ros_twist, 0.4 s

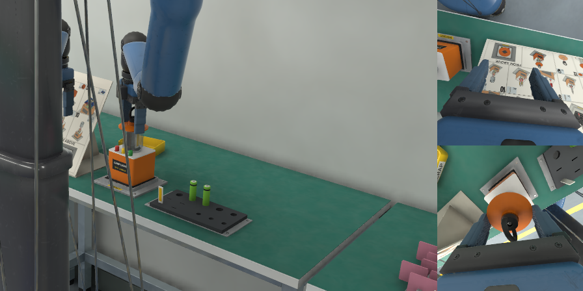R 390 149 181, -1 0 -100, -45 -89 0, 82. L 326 378 191, 0 0 -100, 4 100 0, 80. Base. Camera -966 -957 765, 80 49 -34, 54 -84 7

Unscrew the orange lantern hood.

right_twist: {linear: {x: 0.001, y: 0.000, z: 0.000}, angular: {x: 0.00, y: 0.00, z: 2.09}}
right_gripper: {position: 0.073}
left_twist: {linear: {x: 0.000, y: 0.000, z: 0.000}, angular: {x: 0.00, y: 0.00, z: 0.00}}
left_gripper: {position: 0.080}
cmd_vel: {linear: {x: 0.000, y: 0.000}, angular: {z: 0.000}}
